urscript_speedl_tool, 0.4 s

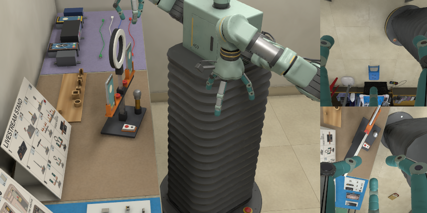R -117 680 1529, 0 100 0, 98 0 -20, 50, tips 0 -33 146, 29 17 147, -28 16 146. L 200 770 1111, 0 100 0, -57 0 82, 142, tips 0 82 147, 71 -41 147, -71 -41 147. Base. Camera 1959, -1 59 81, 100 1 0

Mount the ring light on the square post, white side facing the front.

speedl(in_tool([0.070, 0.057, 0.015, 0.00, 0.00, 0.00]), a=5) # right
rq_move(166) # right
set_thumb([0.000, 0.000, 0.000]) # right
set_index([0.000, 0.000, 0.000]) # right
set_middle([0.000, 0.000, 0.000]) # right
speedl(in_tool([0.000, 0.001, 0.000, 0.00, 0.00, 0.00]), a=5) # left
rq_move(0) # left
set_thumb([0.000, 0.000, 0.000]) # left
set_index([0.000, 0.000, 0.000]) # left
set_middle([0.000, 0.000, 0.000]) # left
set_base([0.000, 0.000, 0.000])
